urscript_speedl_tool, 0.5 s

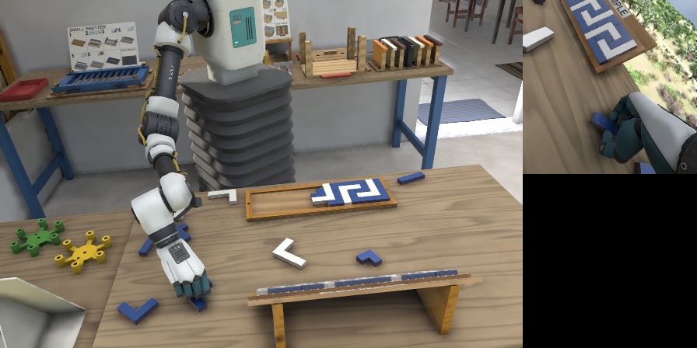R -205 710 662, 0 100 0, 65 0 -76, 11, tips 18 27 106, 18 62 108, 6 44 74, -10 40 66, -21 39 59. Base. Camera 1536, -4 52 85, 100 8 0

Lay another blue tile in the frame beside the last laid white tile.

speedl(in_tool([0.006, -0.003, -0.040, 0.00, 0.00, -0.02]), a=5)
rq_move(255)
set_thumb([0.002, 0.025, -0.009])
set_index([0.005, -0.022, -0.013])
set_middle([0.000, 0.000, -0.012])
set_ring([0.000, 0.001, -0.010])
set_little([0.002, 0.002, -0.010])
set_base([0.000, 0.000, 0.000])
